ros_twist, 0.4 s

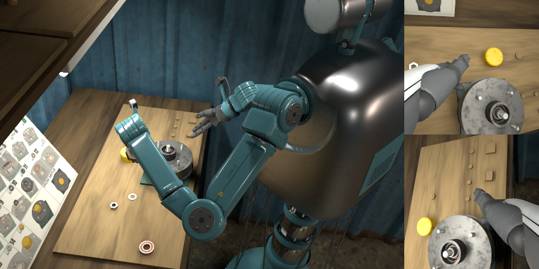R 354 219 190, 25 88 -41, 46 -48 -75, 11, tips 56 104 74, 25 133 107, 8 126 123. L 352 369 201, 11 -87 -48, -44 -47 77, 13, tips 56 -103 74, 26 -140 101, 7 -124 124. Base. Camera -364 869 962, 56 -54 -63, -65 -76 7

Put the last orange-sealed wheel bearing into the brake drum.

right_twist: {linear: {x: 0.210, y: -0.112, z: 0.043}, angular: {x: -1.02, y: -0.48, z: 0.50}}
right_gripper: {position: 0.027}
right_thumb: {thumb_x: 0.000, thumb_y: 0.000, thumb_z: 0.000}
right_index: {index_x: 0.001, index_y: 0.009, index_z: -0.010}
right_middle: {middle_x: -0.009, middle_y: 0.060, middle_z: -0.048}
left_twist: {linear: {x: -0.115, y: 0.141, z: 0.021}, angular: {x: 1.10, y: -0.70, z: -0.70}}
left_gripper: {position: 0.028}
left_thumb: {thumb_x: 0.000, thumb_y: 0.000, thumb_z: 0.000}
left_index: {index_x: 0.000, index_y: -0.006, index_z: -0.005}
left_middle: {middle_x: -0.005, middle_y: -0.048, middle_z: -0.038}
cmd_vel: {linear: {x: 0.000, y: 0.000}, angular: {z: 0.000}}
